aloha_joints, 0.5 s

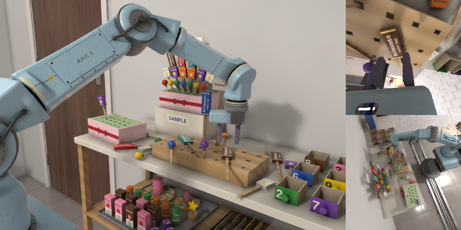R joints 0 57 -32 68 -130 -74 -42, 682 -176 102, 0 -1 -100, 49 -87 1, 39. Torso joints 506. Base. Camera -96 -557 391, 76 60 -25, 62 -78 1
[0.005, 0.994, -0.556, 1.186, -2.269, -1.286, -0.732, 0.54, 0.506, 0.000, 0.000, 0.000]

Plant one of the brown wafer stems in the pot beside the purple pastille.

[0.008, 1.041, -0.545, 1.208, -2.258, -1.221, -0.776, 0.54, 0.506, 0.000, 0.000, 0.000]
